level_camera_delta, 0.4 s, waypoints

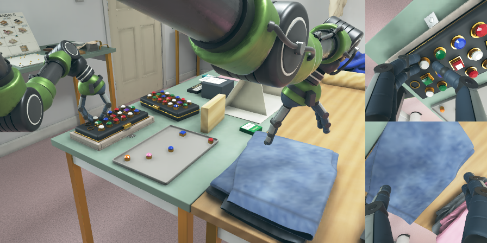R 281 343 670, 12 98 15, 97 -15 20, 126, tips 0 -75 146, 12 74 147, -12 74 147. L -312 439 991, 1 100 1, 97 -1 26, 21, tips 0 20 145, 12 -19 147, -12 -18 147. Camera 503, 0 42 91, 100 1 0

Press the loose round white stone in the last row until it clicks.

R500500500 L485474495498500508500t500500500i500500500m500500500
